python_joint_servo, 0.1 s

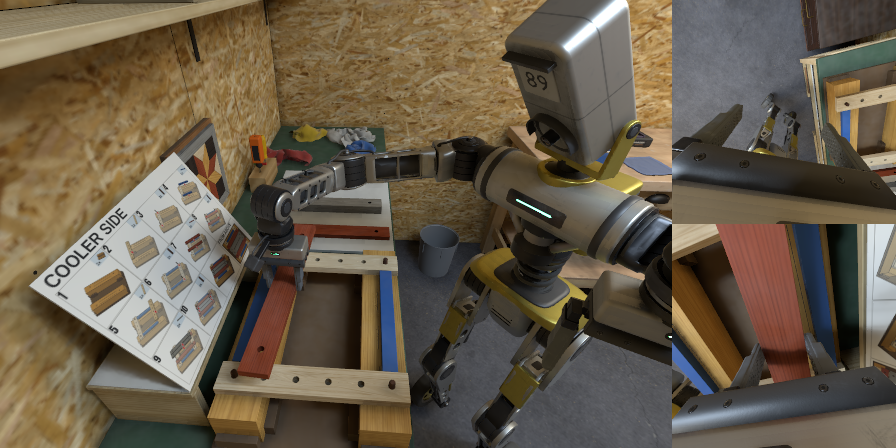R joints 83 32 -69 66 78 -104 -19, 561 -233 193, -1 0 -100, 77 -64 -1, 54. L joints 136 53 -104 98 -60 109 -106, 388 264 389, 0 1 -100, 46 -89 -1, 110. Torso joints 467. Base. Camera 729 268 737, -41 -69 -60, -85 52 -1
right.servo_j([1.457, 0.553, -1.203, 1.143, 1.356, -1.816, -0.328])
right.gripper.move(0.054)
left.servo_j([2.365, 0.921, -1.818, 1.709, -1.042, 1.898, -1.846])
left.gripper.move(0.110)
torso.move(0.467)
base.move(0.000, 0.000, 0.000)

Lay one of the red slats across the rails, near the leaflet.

right.servo_j([1.476, 0.488, -1.214, 1.028, 1.335, -1.792, -0.438])
right.gripper.move(0.040)
left.servo_j([2.366, 0.921, -1.817, 1.710, -1.041, 1.898, -1.845])
